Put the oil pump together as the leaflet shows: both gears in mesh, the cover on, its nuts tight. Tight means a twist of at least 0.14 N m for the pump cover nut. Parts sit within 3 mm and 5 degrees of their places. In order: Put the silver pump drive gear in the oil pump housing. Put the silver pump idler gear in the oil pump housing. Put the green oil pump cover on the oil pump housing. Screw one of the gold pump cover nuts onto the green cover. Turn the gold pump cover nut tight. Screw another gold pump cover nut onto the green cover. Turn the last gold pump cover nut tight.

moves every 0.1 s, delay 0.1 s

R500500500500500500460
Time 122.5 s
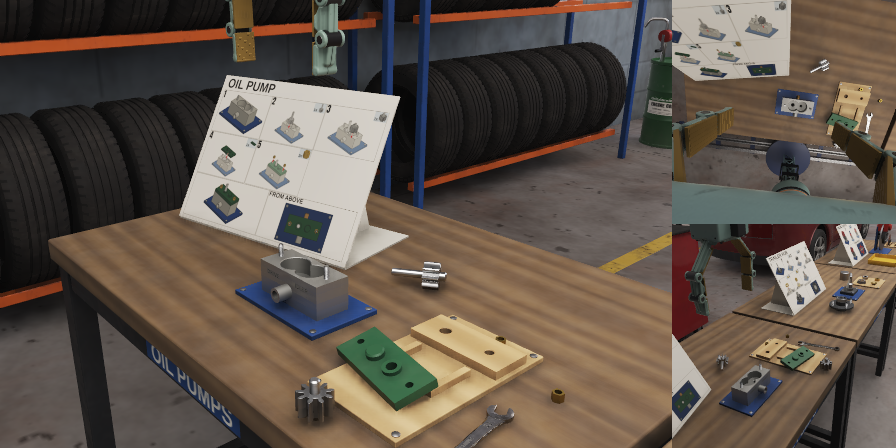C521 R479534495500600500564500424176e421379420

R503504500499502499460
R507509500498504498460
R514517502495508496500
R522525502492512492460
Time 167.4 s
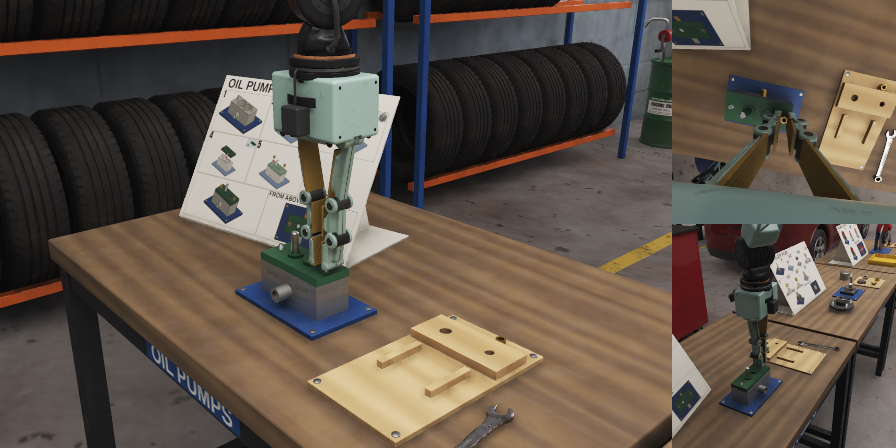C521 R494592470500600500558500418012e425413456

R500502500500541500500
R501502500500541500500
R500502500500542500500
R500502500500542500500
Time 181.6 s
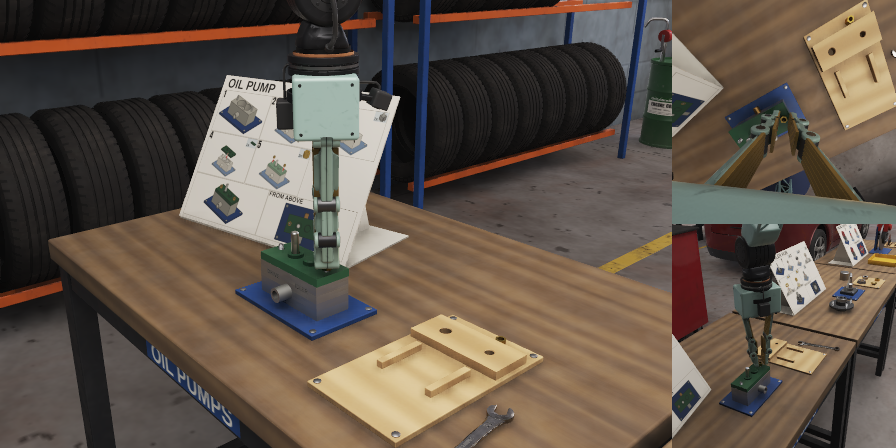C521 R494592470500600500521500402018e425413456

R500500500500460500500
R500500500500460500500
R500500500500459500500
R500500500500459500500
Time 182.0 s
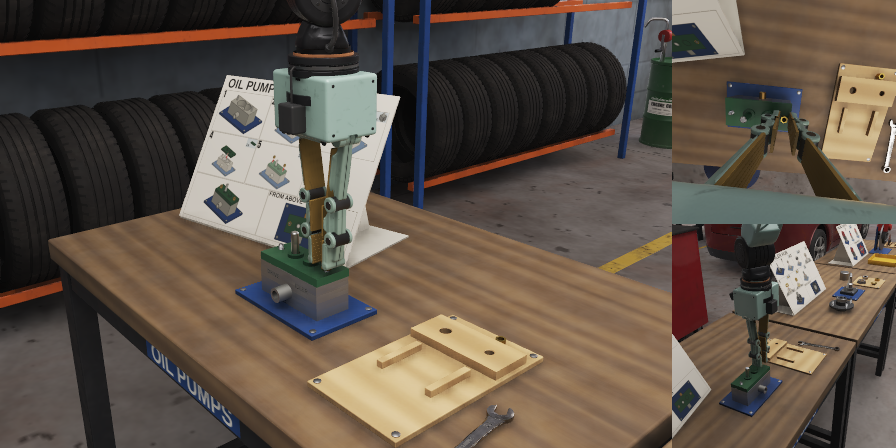C521 R494592470500600500567500426018e425413456

R500500500500460500500
R500500500500460500500
R500500500500460500500
R500500500500460500500
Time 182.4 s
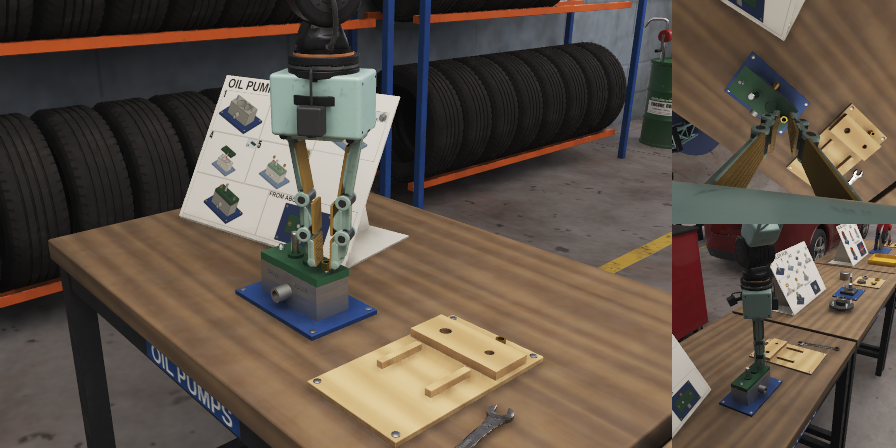C521 R494592470500600500598500478018e425413456

R500500500500459500500
R500500500500459500500
R501500500500460500500
R500500500500459500500
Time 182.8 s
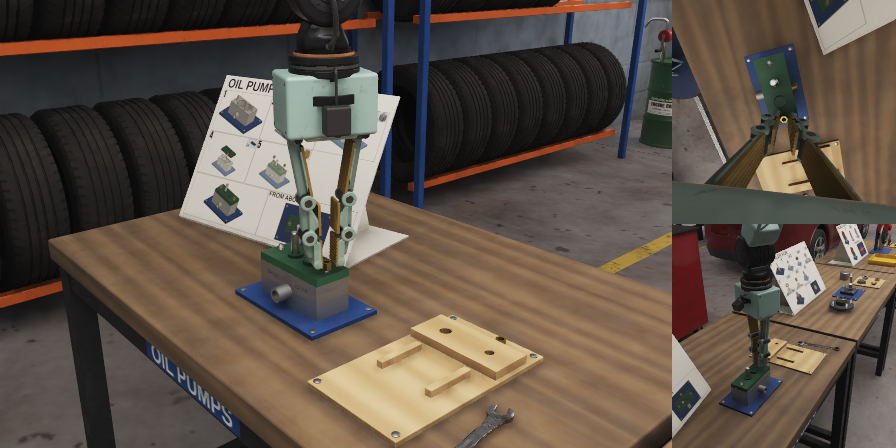C521 R494592470500600500593500537018e425413456

R500500500500459500500
R500501500500463500500
R500503500500472500500
R500503500500482500500
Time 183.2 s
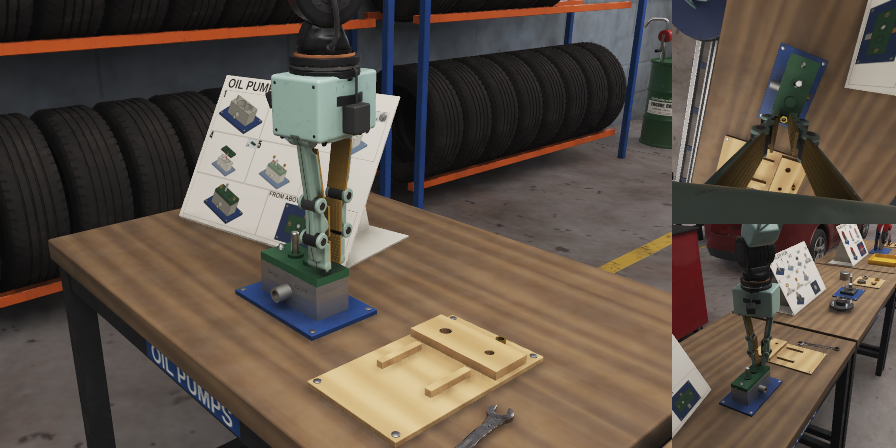C521 R494592470500600500558500582018e425413456

R500502500500491500500
R500501500500497500482
hold
hold
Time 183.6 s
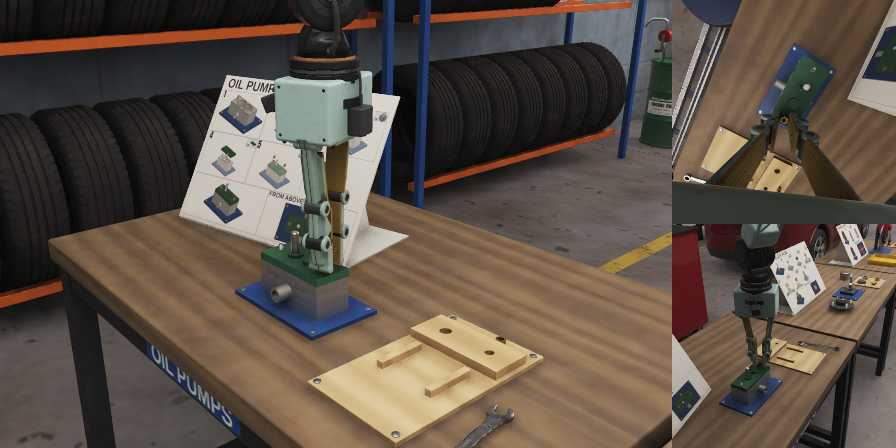C521 R494593470500600500547500588018e426413456

hold
hold
hold
hold
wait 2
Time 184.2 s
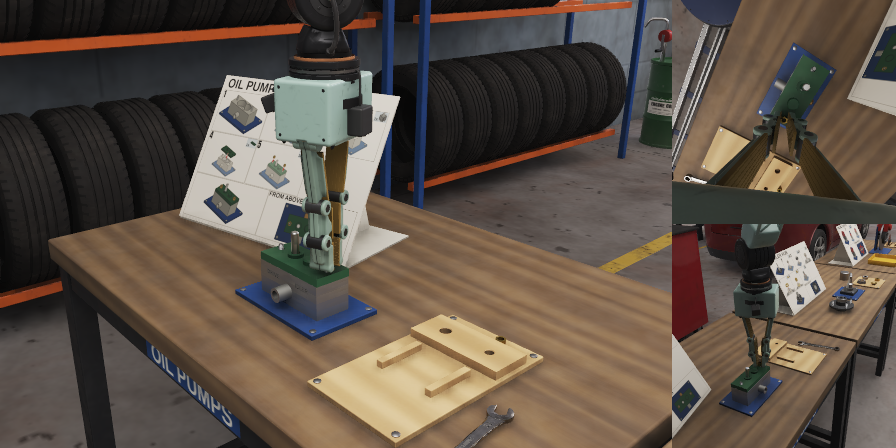C521 R494593470500600500548500588012e426413456

hold
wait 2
R500500500500515500500
R500500500500531500500
R500500500500539500500
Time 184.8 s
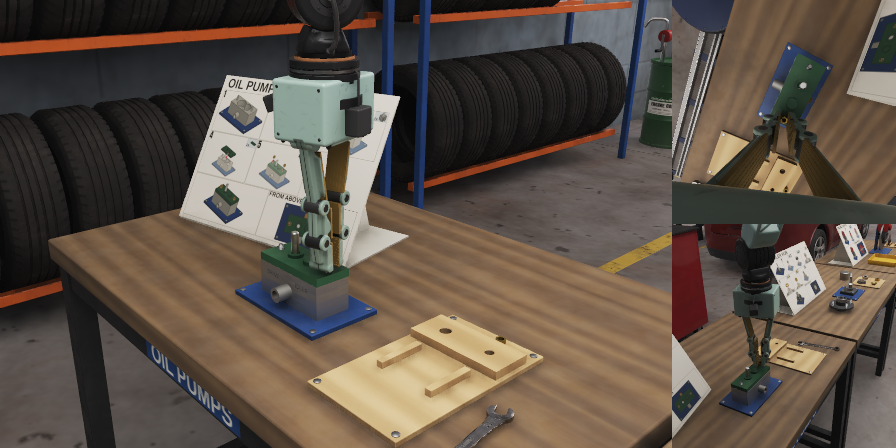C521 R494593470500600500560500580012e426413456

R500500500500541500500
R500500500500541500500
R500500500500541500500
R500500500500541500500
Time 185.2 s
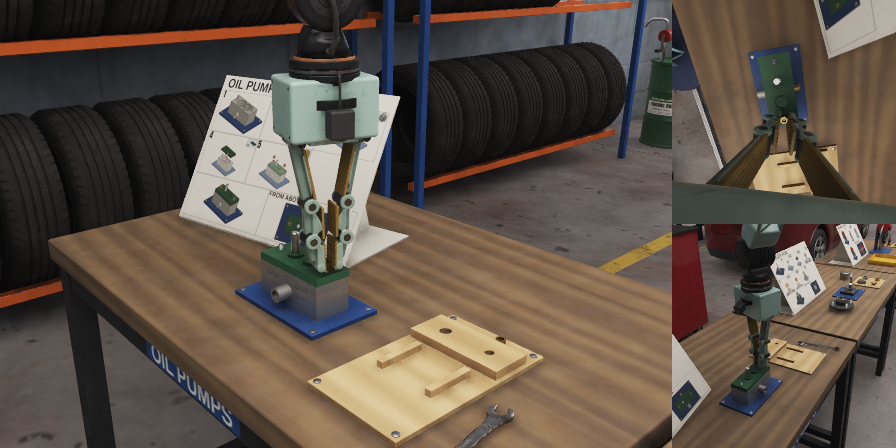C521 R494593470500600500597500524012e426413456

R500500500500541500500
R500500500500541500500
R500500500500541500500
R500500500500542500500
